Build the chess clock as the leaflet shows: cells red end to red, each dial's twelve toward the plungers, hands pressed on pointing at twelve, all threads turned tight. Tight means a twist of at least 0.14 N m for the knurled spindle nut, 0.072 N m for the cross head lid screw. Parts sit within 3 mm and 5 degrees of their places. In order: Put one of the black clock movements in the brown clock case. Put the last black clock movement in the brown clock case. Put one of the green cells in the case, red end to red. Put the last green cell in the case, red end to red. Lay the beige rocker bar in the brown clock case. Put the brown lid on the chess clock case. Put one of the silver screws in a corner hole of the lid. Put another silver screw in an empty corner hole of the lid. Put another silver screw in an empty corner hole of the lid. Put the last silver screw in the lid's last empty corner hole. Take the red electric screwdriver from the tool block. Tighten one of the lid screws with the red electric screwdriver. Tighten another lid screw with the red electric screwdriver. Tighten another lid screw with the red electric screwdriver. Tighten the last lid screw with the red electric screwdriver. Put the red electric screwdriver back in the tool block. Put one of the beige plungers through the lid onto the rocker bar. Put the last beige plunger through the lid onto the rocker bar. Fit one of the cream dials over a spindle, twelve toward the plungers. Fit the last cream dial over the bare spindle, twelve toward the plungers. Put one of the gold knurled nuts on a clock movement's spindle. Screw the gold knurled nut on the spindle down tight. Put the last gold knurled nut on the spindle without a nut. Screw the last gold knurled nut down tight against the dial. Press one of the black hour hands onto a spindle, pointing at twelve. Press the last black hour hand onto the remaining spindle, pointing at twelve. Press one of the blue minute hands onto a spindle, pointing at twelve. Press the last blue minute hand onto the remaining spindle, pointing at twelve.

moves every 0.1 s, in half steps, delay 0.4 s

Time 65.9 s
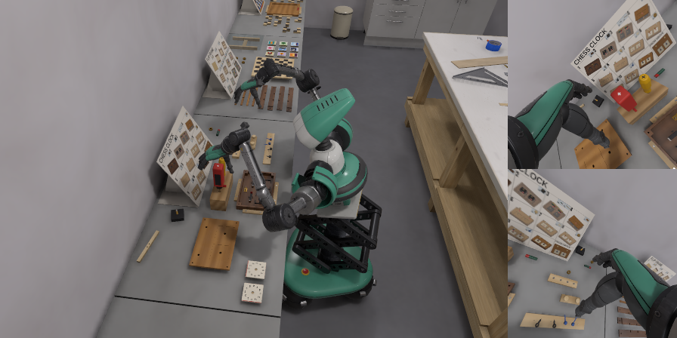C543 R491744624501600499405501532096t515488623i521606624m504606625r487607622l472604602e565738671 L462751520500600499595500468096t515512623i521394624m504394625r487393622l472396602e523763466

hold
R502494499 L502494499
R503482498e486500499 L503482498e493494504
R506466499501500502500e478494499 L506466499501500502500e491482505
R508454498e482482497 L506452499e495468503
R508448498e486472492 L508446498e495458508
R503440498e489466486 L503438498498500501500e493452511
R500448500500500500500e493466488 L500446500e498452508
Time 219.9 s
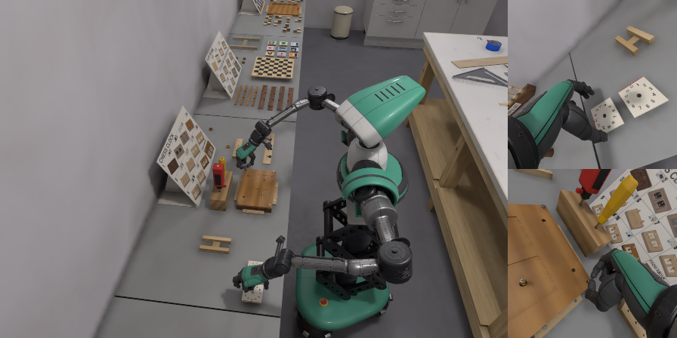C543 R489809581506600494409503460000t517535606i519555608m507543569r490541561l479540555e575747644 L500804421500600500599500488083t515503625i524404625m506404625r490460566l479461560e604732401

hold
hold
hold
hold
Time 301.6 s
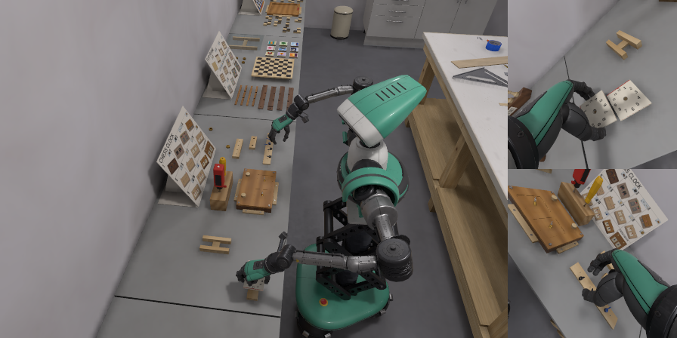C543 R530789613500600500405500468036t515521624i524572625m507572625r490540566l478539559e630738655 L502803434499600500598501481069t515495624i524411625m506411625r490458556l478458552e602730401

L506488637502570499500
L506492637501572497500
L507494639500572500500e393572540
L507498639500570500500
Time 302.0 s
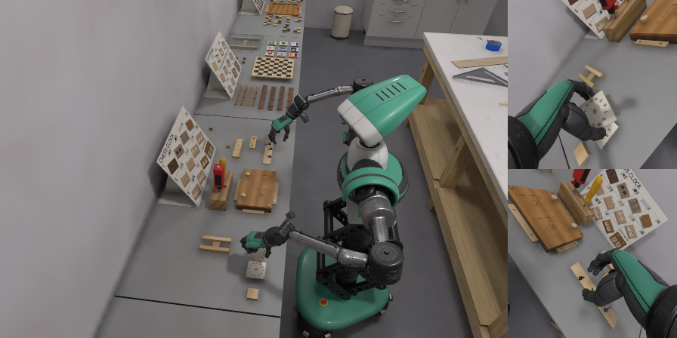C543 R530790613500600500405500468036t515521624i524572625m507572625r490540566l478539559e630738655 L504797461499600500583501444069t515495624i524411625m506411625r490458556l478458551e592738401

L509500637500568500500
L509506637502564499500
L507508639503558501500
L508512636500550500500e411532604
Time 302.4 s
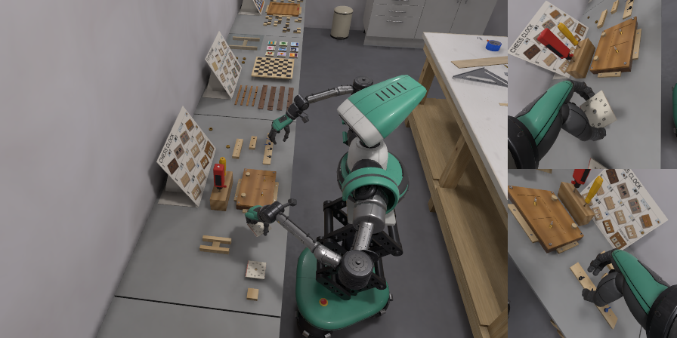C543 R530790613500600500405500468036t515521624i524572625m507572625r490540566l478539559e630738655 L506796494500600500539500408069t515495624i524411625m506411625r490458556l478458551e570753409

L507516627500534500500
L507520611501518502500
L506522583501508502500
L505520553
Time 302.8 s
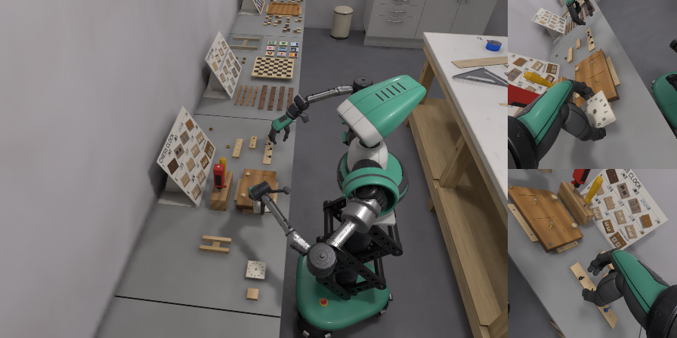C543 R530789613500600500405500468036t515521624i524572625m507572625r490540566l478539559e630738655 L508798522501600500497500400069t515495624i524411625m506411625r490458556l478458551e549763429

L501512525
hold
hold
hold
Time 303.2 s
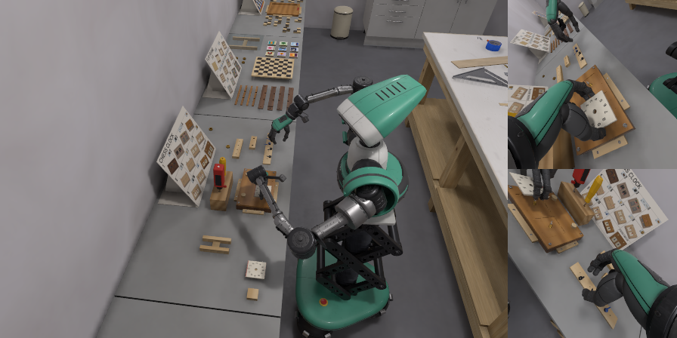C543 R530790613500600500405500468036t515521624i524572625m507572625r490540566l478539559e630738655 L510801540500600499487499401069t515495624i524411625m506411625r490458556l478458551e541767444

hold
hold
hold
hold
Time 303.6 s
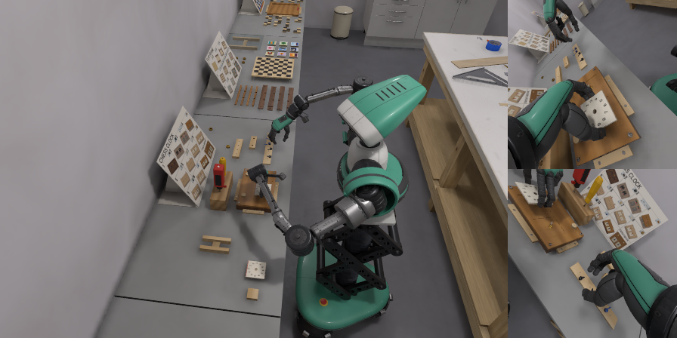C543 R530790613500600500405500468036t515521624i524572625m507572625r490540566l478539559e630738655 L510802541500600500488500401069t515495624i524411625m506411625r490458556l478458551e541767444

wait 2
L499514498501500502500
L497526499504498502500
L499530498
L499522498
L500516500
L500512500
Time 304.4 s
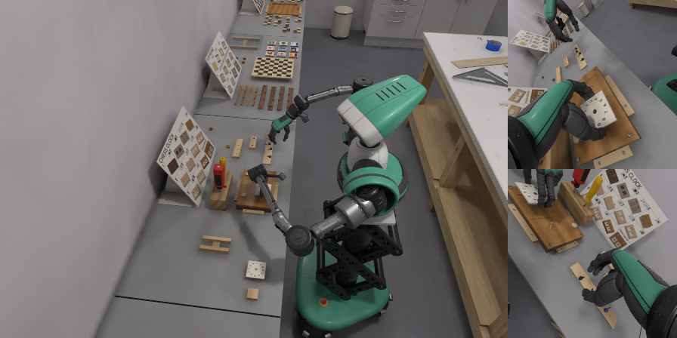C543 R530790613500600500405500468036t515521624i524572625m507572625r490540566l478539559e630738655 L510804541499600500488500401069t515495624i524411625m506411625r490458556l478458551e542768443

hold
hold
hold
hold
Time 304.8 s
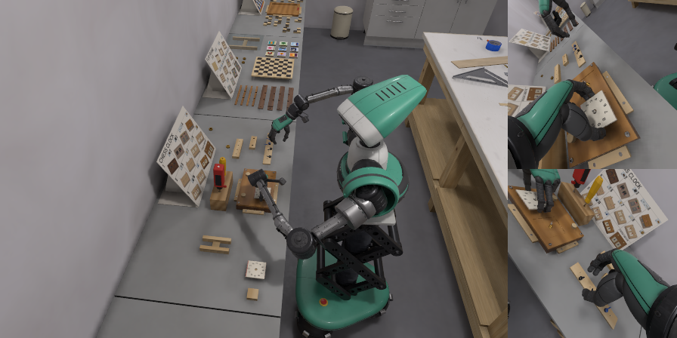C543 R530790613500600500405500468036t515521624i524572625m507572625r490540566l478539559e630738655 L509809541499600501489501401069t515495624i524411625m506411625r490458556l478458551e543770443

hold
L500498500500502500500t500495500i499502500m500503500
Lt500499500i500501500m500501500
L500496500t500501500i500499500m500499500
L500494500t500501500i500498500m500498500
Lt500502500i500497500m500497500
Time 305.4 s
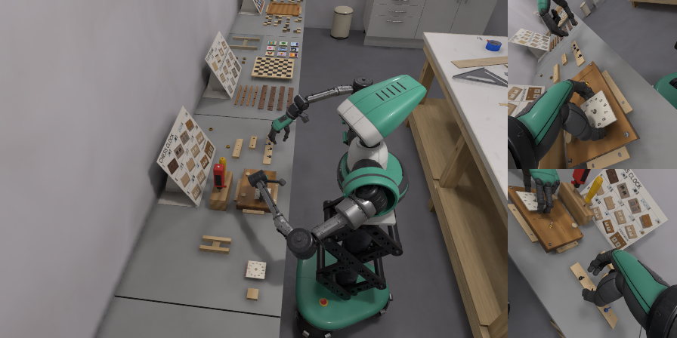C543 R530790613500600500405500468036t515521624i524572625m507572625r490540566l478539559e630738655 L509809541499600501488501401070t515495624i524411625m506411625r490458556l478458551e543770443

Lt500503500i500497500m500497500
Lt500503500i500497500m500497500r500501502l500501501
Ll501503503
Lt500496500i500505500m500503500r500501509l501503508
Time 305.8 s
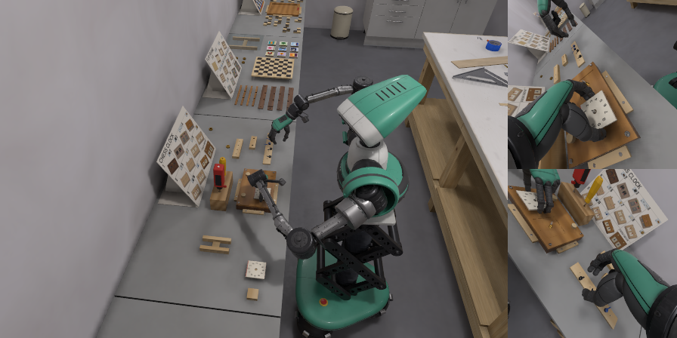C543 R530790613500600500405500468036t515521624i524572625m507572625r490540566l478539559e630738655 L509809541499600502488501401074t515498624i524408625m506408625r490458556l478458551e543770443

L500496500t500490500i500511500m500509500
L501492502t500487500i500513500m500512500r500500506
Lt500488500i500512500m500512500
Lt500496500i500505500m500505500
